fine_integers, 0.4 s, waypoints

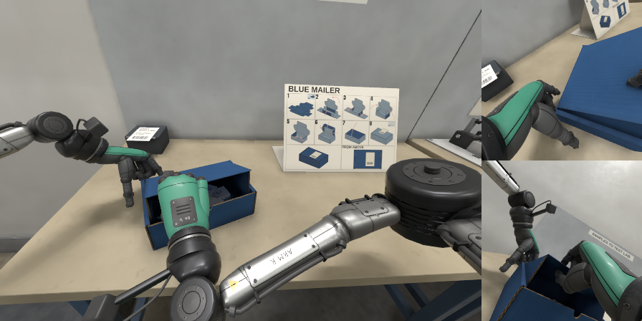R 531 58 120, 86 16 -48, 47 10 88, 0, tips 17 41 120, 16 58 121, 6 42 67, -10 41 62, -21 40 56. L 620 139 52, -27 -31 -91, -84 53 7, 70, tips 15 12 123, 15 -102 125, 6 -43 74, -10 -41 66, -21 -39 59. Base. Camera 223 -16 378, 83 -16 -53, -16 -99 5
53106,5829,12010,14324,17434,10202,0,1742,4096,11979,1635,5784,12144,644,4182,6650,-993,4058,6172,-2101,4017,5612,61992,13863,5226,13396,-23885,2012,7022,1513,1241,12294,1525,-10231,12480,600,-4331,7388,-1012,-4060,6623,-2143,-3897,5927,0,0,0

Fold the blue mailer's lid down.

53107,5917,11736,14272,17376,10265,172,1527,3376,12271,1597,6235,12380,644,4317,6416,-985,4145,5734,-2091,3997,5357,61994,13915,5251,13405,-23888,2015,7056,1552,1204,12327,1582,-10601,12349,599,-4315,7384,-1052,-4021,6698,-2117,-3895,5925,2,12,3
